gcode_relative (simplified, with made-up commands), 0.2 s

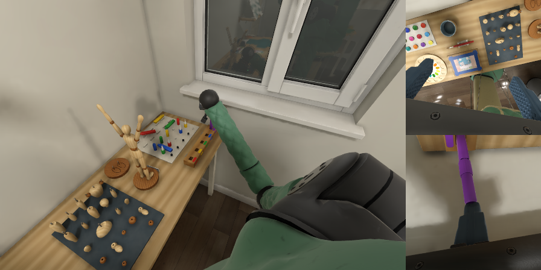R 723 -558 961, 47 -50 -72, 73 68 1, 0. L 559 313 1411, 0 0 -100, 0 -100 0, 110. Base. Head -37 43. Camera 120 -43 1513, 58 -44 -69, -60 -80 0

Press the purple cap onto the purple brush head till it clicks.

T1 G91 G1 X0.9 Y-0.5 Z4.8
T2 G91 G1 X1.0 Y-0.6 Z-0.3
